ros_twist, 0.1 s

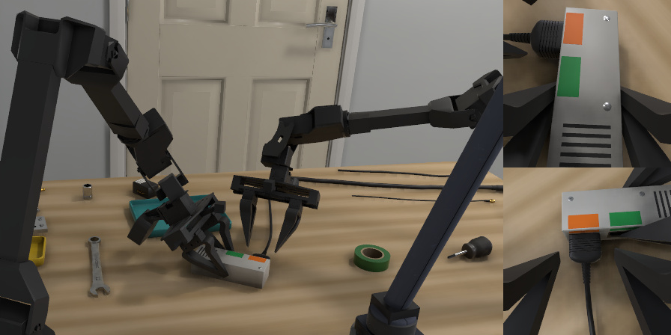R 282 58 40, -48 38 -79, 62 79 0, 46. L 268 129 16, -40 -50 -77, -78 62 1, 41. Camera -527 455 535, 85 -38 -37, -38 -92 8

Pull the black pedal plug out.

right_twist: {linear: {x: -0.024, y: 0.015, z: -0.055}, angular: {x: -0.02, y: 0.04, z: 0.02}}
right_gripper: {position: 0.046}
left_twist: {linear: {x: 0.000, y: 0.000, z: 0.000}, angular: {x: 0.00, y: 0.00, z: 0.00}}
left_gripper: {position: 0.031}
